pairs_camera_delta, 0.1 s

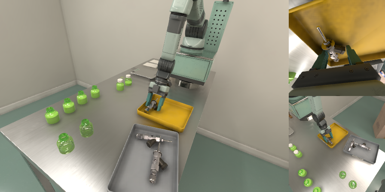R 48 54 720, -28 94 19, 83 34 -44, 59. Camera 439, 7 -85 -52

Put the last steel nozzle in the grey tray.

position x=+0 y=+0 z=+0 grip=-19
